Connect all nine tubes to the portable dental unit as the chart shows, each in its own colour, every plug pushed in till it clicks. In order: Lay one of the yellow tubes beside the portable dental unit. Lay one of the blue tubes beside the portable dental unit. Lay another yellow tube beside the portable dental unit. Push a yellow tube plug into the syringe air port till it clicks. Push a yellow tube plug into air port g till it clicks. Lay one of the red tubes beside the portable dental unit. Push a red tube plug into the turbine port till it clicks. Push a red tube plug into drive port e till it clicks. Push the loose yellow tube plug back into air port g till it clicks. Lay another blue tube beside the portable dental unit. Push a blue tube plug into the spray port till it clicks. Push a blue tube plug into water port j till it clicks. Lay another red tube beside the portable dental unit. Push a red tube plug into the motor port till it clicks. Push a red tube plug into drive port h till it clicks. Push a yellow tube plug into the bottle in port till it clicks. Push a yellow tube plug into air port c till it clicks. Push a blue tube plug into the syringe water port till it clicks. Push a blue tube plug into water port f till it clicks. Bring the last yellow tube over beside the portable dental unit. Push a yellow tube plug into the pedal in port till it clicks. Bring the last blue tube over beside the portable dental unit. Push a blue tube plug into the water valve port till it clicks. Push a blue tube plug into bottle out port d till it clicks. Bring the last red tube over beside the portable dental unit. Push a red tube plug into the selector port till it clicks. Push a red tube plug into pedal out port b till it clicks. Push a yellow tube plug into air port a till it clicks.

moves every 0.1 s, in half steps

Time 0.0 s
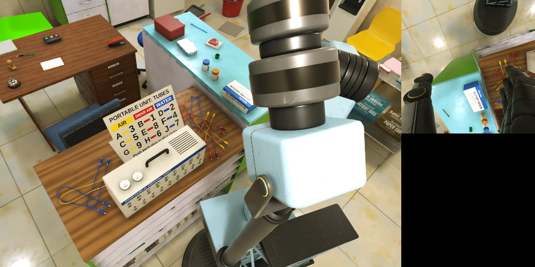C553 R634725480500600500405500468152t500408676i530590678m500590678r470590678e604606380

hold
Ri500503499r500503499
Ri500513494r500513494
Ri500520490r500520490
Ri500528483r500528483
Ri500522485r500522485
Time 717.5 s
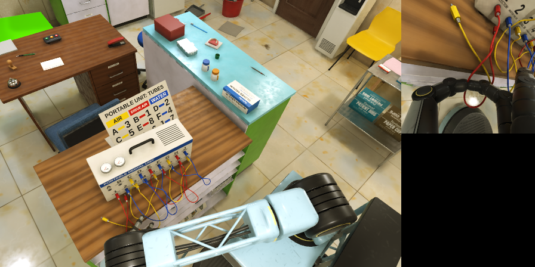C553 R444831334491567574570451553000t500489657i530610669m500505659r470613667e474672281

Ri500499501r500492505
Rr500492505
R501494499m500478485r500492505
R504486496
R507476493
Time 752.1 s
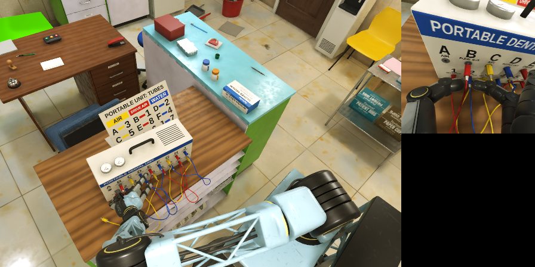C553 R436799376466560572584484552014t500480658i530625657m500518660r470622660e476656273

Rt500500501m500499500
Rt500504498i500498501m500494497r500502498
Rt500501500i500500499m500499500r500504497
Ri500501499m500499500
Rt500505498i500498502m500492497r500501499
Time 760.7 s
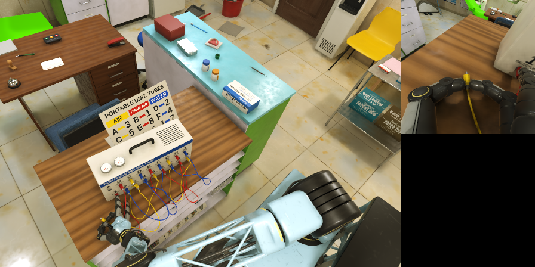C553 R415822350434554552553484583006t500482658i530612667m500511660r470618663e479680270

Ri500492505r500492506
Rt500517490i500492505m500476484
Ri500492505r500492506
R506506500i500492504
R508492489i500495503r500492506
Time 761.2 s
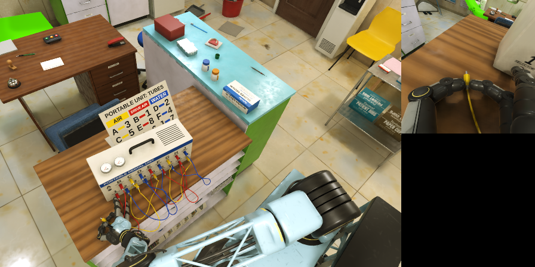C553 R416822350434554553553483583006t500482659i530599675m500512660r470615665e479680269

R509472476i500497501r500492506
R508450469i500497501r500492505e505452469
R509434473t500515491m500479487r500496503e505438469
R508420477t500514491i500496501e505426472
R511408483500502500500t500516490i500498501m500477485r500498501e507410473
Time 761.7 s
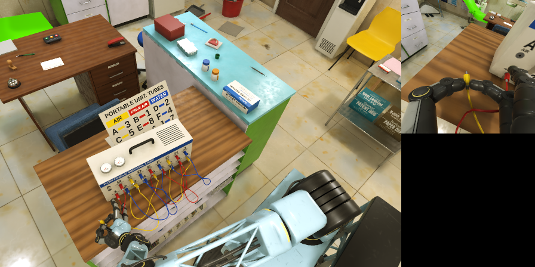C553 R418805342434554552552483584006t500482659i530594676m500512661r470607671e480665262

R515402490499508499500t500517489m500475483r500500499
R519410507497516497500r500500499e510406484
R520428531496526496500r500497501e510424490
R516450538497526497500r500493504
R509476522499516499500r500492504
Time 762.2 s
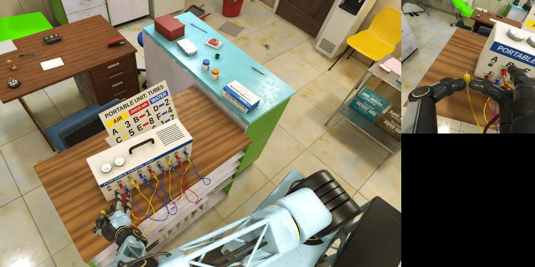C553 R423786347444557560565485574006t500482659i530594677m500512661r470600674e482643259

hold
hold
Rr500497501
hold
hold
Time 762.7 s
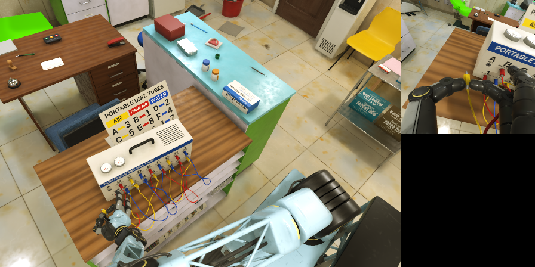C553 R423786347445557561566485574006t500482659i530594677m500512661r470594676e482643259

R510492524499514499500
R519488549499530499500
R524500562501536499500
R524520565501534499500
R510540556501524499500e488558516
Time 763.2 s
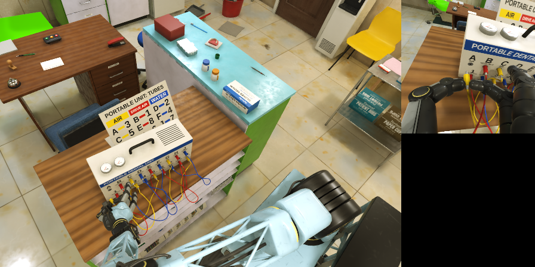C553 R428787361463558573582484555006t500482659i530594677m500512661r470594676e482646259

R498552551503516500500e485564524
R491540538e485548524
R488522527500502500500
R490508516
R497504509t500514491i500499500m500479487r500499500
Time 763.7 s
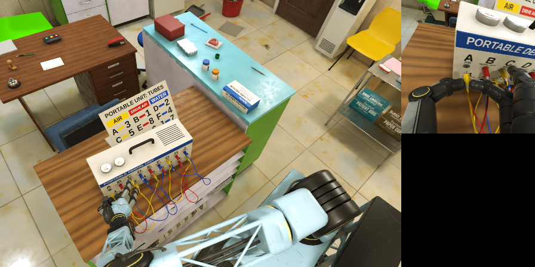C553 R426795369467557575585484550006t500482659i530594677m500512661r470594677e479657265

Rt500511494i500497501m500484491r500497501
Rt500509495i500498501m500487493r500498501
Ri500501500r500501500
hold
R500500503
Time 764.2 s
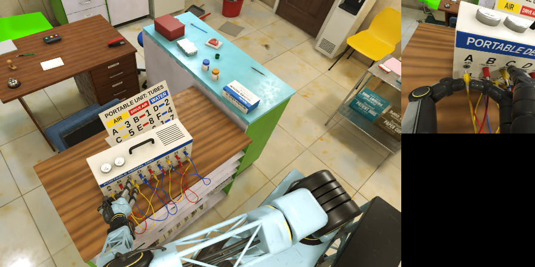C553 R426795369466557575585484550006t500482659i530594677m500512661r470593677e478657265

R496498504501504501500
R494498506501508501500
R496498504
R499498504500502500500
R501500501500502500500
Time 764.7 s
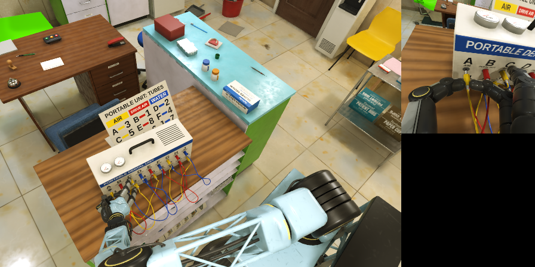C553 R425795370469557576587484547006t500482659i530594677m500512661r470593677e478657268

R500500500
hold
hold
R499498504
R496498507499502499500
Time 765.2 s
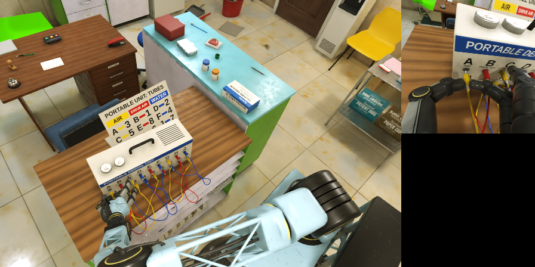C553 R424795370470557577587484546006t500482659i530594677m500512661r470593677e477656268

R494500506e495496509
R496500507e499502499
R497498506e500502500
R496498507
R495500509
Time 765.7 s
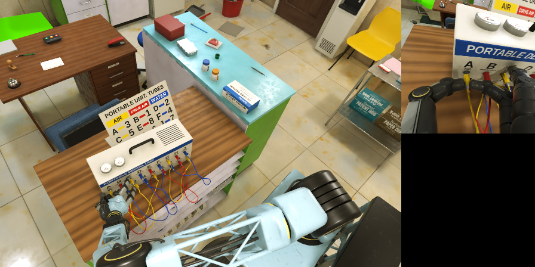C553 R423795372471557576587484546006t500483659i530594677m500512661r470593677e477656270

R495500509t500511494i500501499m500484491r500501499
Rt500512493m500482489
Rt500513492m500480487
Rt500515491m500477485r500501500
Rt500516490m500475483
Rt500517490
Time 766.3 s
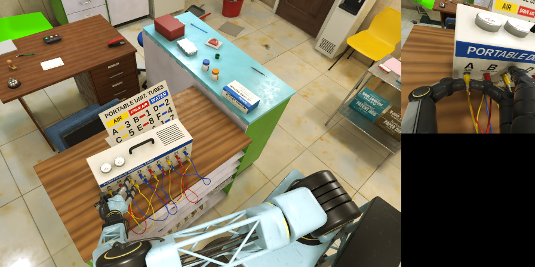C553 R423795372470557576587484546006t500483659i530595676m500512661r470595676e476656271

R501500504
R501500501
Rt500513492i500508496m500481488r500508496
Rt500504496i500517491m500494495r500517491
Rt500499499i500523487m500504499r500528482
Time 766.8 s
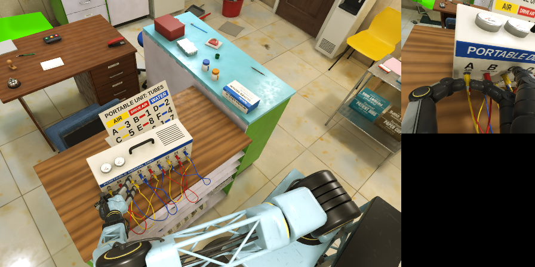C553 R422795372470557576587484546006t500483659i530606670m500512660r470600674e476656270

Rt500498499i500517489m500505499r500527482
R504500501t500497500i500514489m500505500r500527480
Rt500498500m500503500r500527478
Rm500501500r500521481
R501500499499500499500r500503497
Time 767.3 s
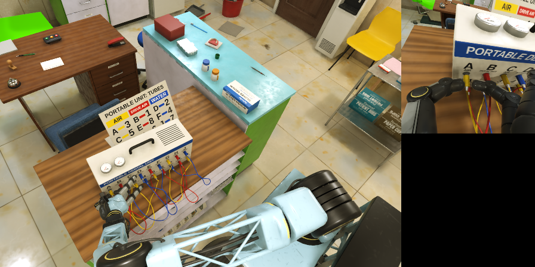C553 R423795372470557576587484546013t500481658i530624658m500517660r470631651e477656270

R504502493496496499500r500496503
R510500487496494499500r500494506
R512500481497492497500
R511504486497492497500e508504477
R508512494
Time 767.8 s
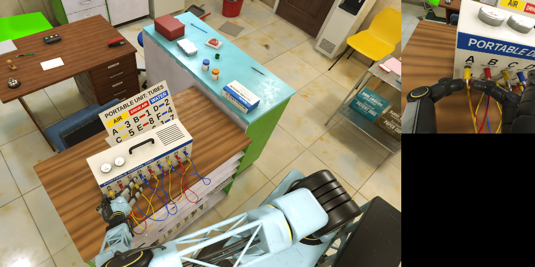C553 R425796369467560572584484552013t500481658i530624657m500517660r470625656e478656266

R504518499
R503514500
hold
hold
Rt500502500m500498500
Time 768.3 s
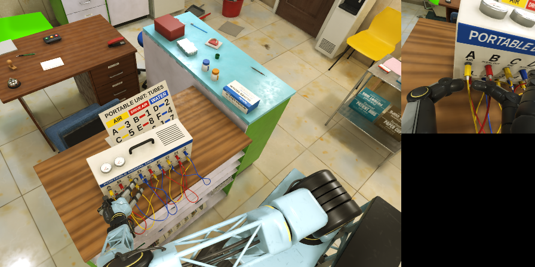C553 R425798369467560572584484552012t500481658i530624657m500517660r470625657e478658266

Rt500501500m500499500
Rt500504498i500498502m500494497r500497503
Rt500501500i500501500m500499500r500499500
Rt500501499m500497499
Rt500506497i500496503m500490495r500497502
Rt500501501i500500499m500500501r500503497
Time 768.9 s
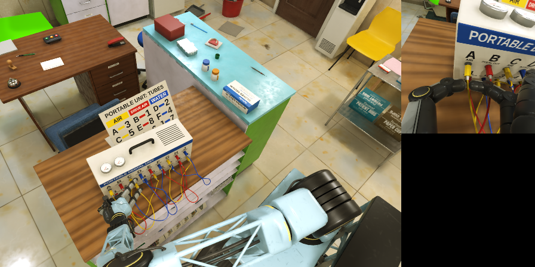C553 R425798369467560572584484552001t500485656i530620661m500510657r470618663e478658266

Rt500503499i500500499m500495498r500504497
R500498503t500499502i500503497m500504503r500503497
R496498507i500506495m500504503r500505496
R495500511m500502502r500504496
R495500511m500496501
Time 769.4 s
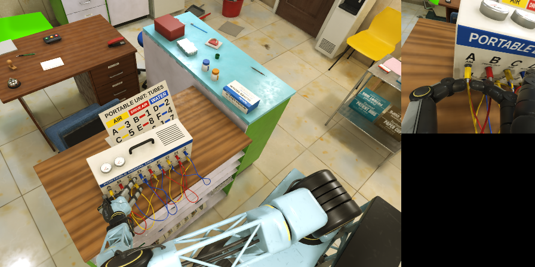C553 R425798370467561572584484552005t500485657i530623659m500513660r470623658e478658267

R493496510t500499501m500495500
R493496513t500502500m500496498
R493498516t500507497i500497502m500488491r500495505
R492500517t500513494i500493506m500478485r500493506
R492500517t500514493i500492506m500475482r500493506
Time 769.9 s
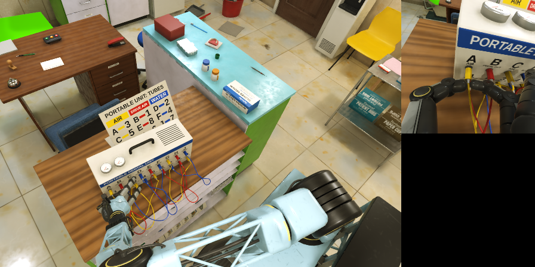C553 R424798371467560572584484552004t500486655i530620661m500513661r470620661e477658268

R492500517i500492506m500475483r500492506
Ri500492506r500492506
Ri500492505m500474482r500492506
Ri500492505r500492505
Ri500492505r500492505
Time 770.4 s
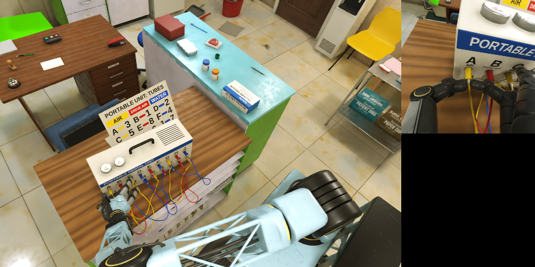C553 R423798371467560572584484552003t500487655i530607670m500514662r470609669e477658269

Ri500492505r500492505
Ri500492505r500492505
hold
hold
hold
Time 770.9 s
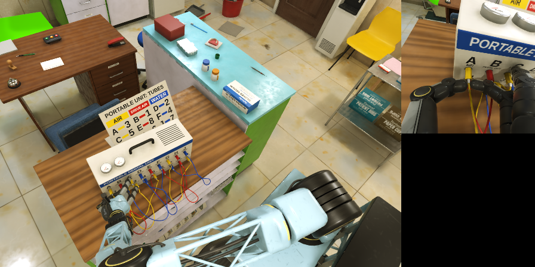C553 R423798371467560573584484552003t500487655i530600675m500514662r470605672e477658269

R499502507t500511495i500501499m500476484r500498501
R500504503t500506498i500505497m500485490r500508495
Rt500496501i500516490m500499496r500517488
Rt500490503i500516490m500507498r500517487
Rt500489503i500516489m500508498r500511491
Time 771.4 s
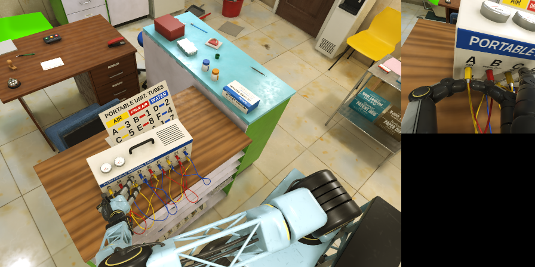C553 R424798371467560573584484552009t500484656i530614666m500516659r470620661e477659269

Rt500489503i500512490r500505495
Rt500490503r500505496
R501500499t500498501m500500501e501504496
R508498489t500499500m500502501r500503497e505500486
R517496477t500501500i500501499r500504497
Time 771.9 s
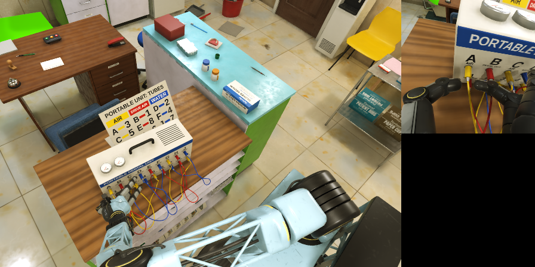C553 R424798370467560572584484552023t500475658i530624657m500522660r470622660e478659267

R522492466
R525490454r500503497
R520482439500500500500e520474456
R511474428e523466453
R499472424497498497500e519456466
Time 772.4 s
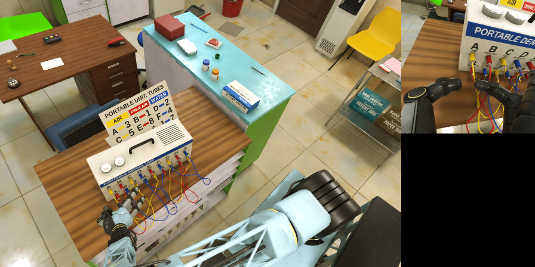C553 R429793354466561572583484553024t500475658i530624657m500523660r470625657e482652257

R487478427496498496500e514456480
R485484444e507466493
R489488462499500499500
R494492480497498500500
R497498492
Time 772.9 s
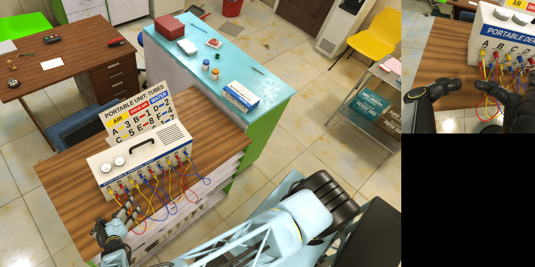C553 R426790342466563570582484555024t500475658i530624657m500523660r470625657e485644254

hold
hold
hold
R502492507498496493500t500497500m500503500
R500484514497490486500t500493500m500507500
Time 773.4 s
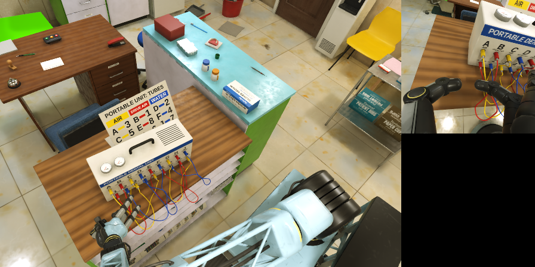C553 R426789343467565568580482557027t500474658i530624657m500524660r470625657e484643255

R499474521494482480500t500490500m500509499
R499470527492476476500t500489502m500511502
R498466528491474475500t500488508m500511508
R499466530490474473500t500488512m500512513
R498466528490474476500t500488515m500510514
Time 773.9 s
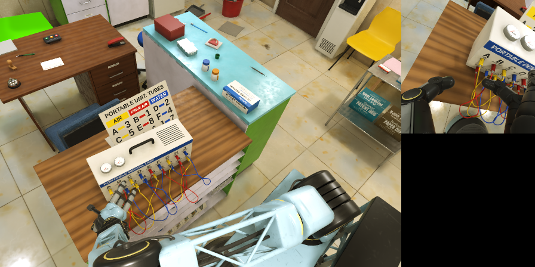C553 R425780350468577556559471575061t500457667i530624657m500542671r470625657e482629265

R499466530490472476500t500488511m500510510
R499466530488470478500t500489506m500510505
R498466528490470479500t500489502m500511502
R496466530488470480500t500489500m500511500
R498468528487470482500
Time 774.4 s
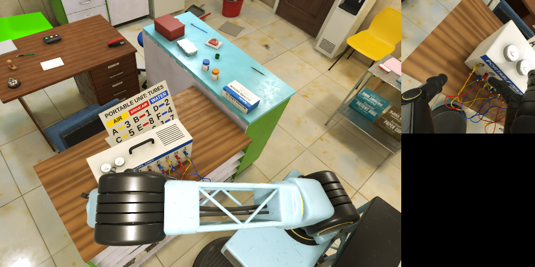C553 R425771357471587539529469590095t500439677i530624657m500558678r470625657e480610290

R496468530488468483500
R498468531488468483500
R498466528487468485500
R496466527487466488500
R496466530486466489500
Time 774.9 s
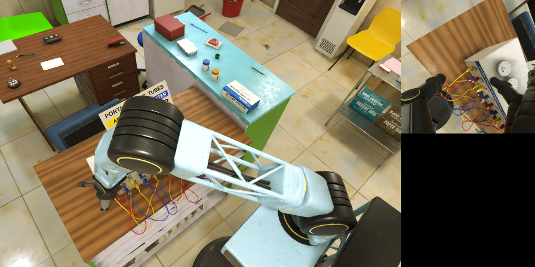C553 R424763364474594522495476597100t500437676i530624657m500560678r470625657e485596318

R498468531486466489500
R498468528487466490500
R496468527486466492500
R496468530486464495500
R498468531486464495500
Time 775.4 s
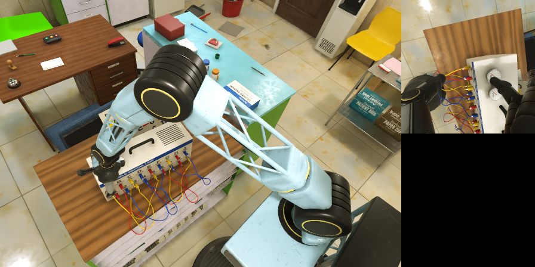C553 R424754372477597503461488591100t500437676i530624657m500560678r470625657e494589345

R498468531486466495500
R498472531487466496500
R498476537489464497500
R498480542490464499500
R499484547493464499500
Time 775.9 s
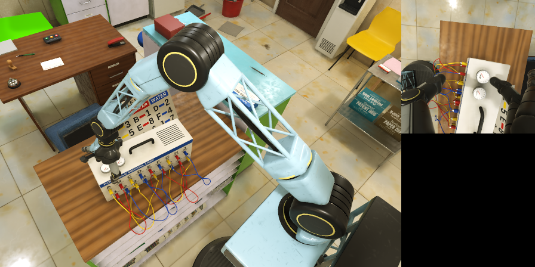C553 R423746382482598488431497573100t500437676i530624657m500560678r470625657e503589366

R502488549494462497500
R502492552496462499500
R504496559500464500500
R505498564503464500500
R505500561503464497500
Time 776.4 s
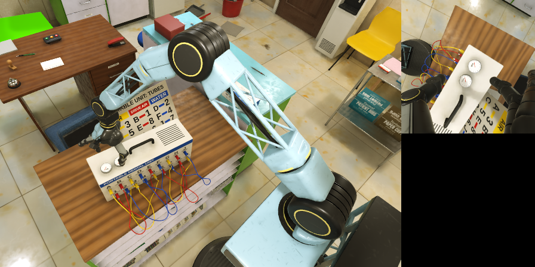C553 R425745398489598482410498544100t500437676i530624657m500560678r470625657e507595379

R505502564503464497500
R504502565501462499500
R507502565501462499500
R507500565503464500500
R505502564501464499500
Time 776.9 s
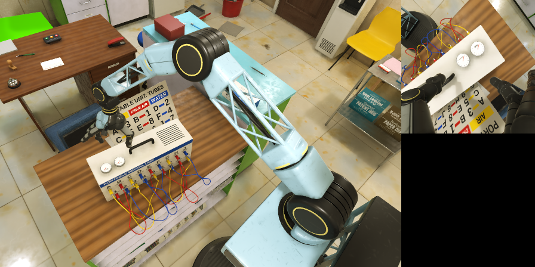C553 R426745416497598482400498509100t500437676i530624657m500560678r470625657e509604389

R505502564501464499500
R505502564501462499500
R507502565500462497500
R505502564499464499500
R505502564499464499500
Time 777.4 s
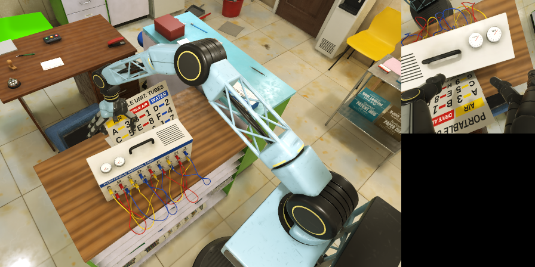C553 R428745433505598482404500473100t500437676i530624657m500560678r470625657e510616398

R507504565499464499500
R505510561499464499500
R505532547499472499500
R505556530499482499500
R504574513501490499500
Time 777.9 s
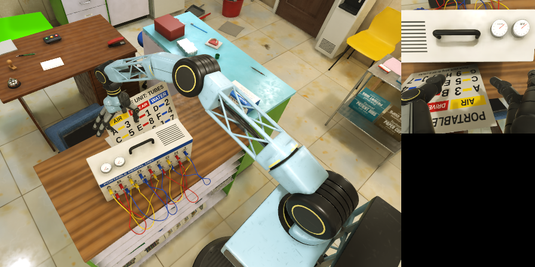C553 R430754446511598482414500448100t500437676i530624657m500560678r470625657e509633403

R504576501
R503566494
R503550494
R501530499
R501512499
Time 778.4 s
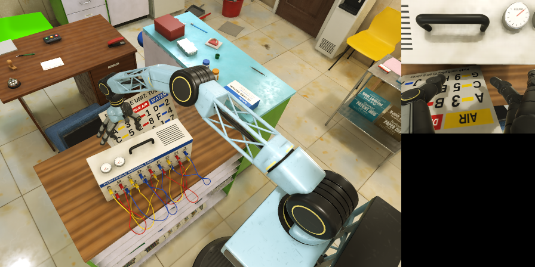C553 R430768446511598483415501448100t500437676i530624657m500560678r470625657e507644403

R500502500
hold
hold
R500502500
R500512500e501514501
R500528500e501530501
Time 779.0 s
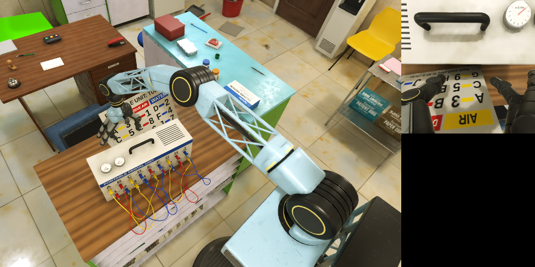C553 R430769446511598483415500448100t500437676i530624657m500560678r470625657e507645403

R501542499e500542500
R500550500e500550500
R500554500e497554500
R500544500e500546500
R500540500e500540500
